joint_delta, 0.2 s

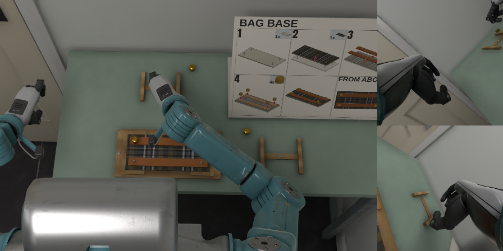R joints 42 17 -54 100 2 -63 28, 561 -36 76, 38 -6 -92, 82 49 30, 19, tips 16 23 107, 17 70 108, 6 43 74. L joints 38 70 -56 125 4 -44 72, 504 274 119, 41 -7 -91, -89 16 -42, 19, tips 17 -23 106, 17 -70 108, 6 -43 74. Torso joints 308. Base. Camera -52 -124 1310, 39 2 -92, 3 -100 -1

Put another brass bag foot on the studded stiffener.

R568507489395583544424499t500501500i500500500m500500500 L500500500499500500500501t500500500i500500499m500500500 B500500500
